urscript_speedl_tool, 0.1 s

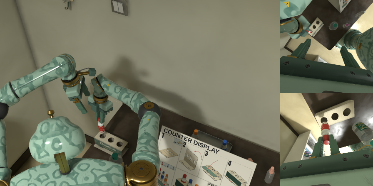R -248 1464 1208, -11 98 -15, 78 0 -62, 18. L -270 1207 1087, 26 97 -1, -4 0 -100, 84. Base. Camera 1650, -3 73 68, 100 4 0

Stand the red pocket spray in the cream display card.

speedl(in_tool([0.011, -0.008, 0.108, 0.00, 0.00, 0.00]), a=5) # right
rq_move(234) # right
speedl(in_tool([0.000, 0.000, 0.000, 0.00, 0.00, 0.00]), a=5) # left
rq_move(59) # left
set_base([0.000, 0.000, 0.00])
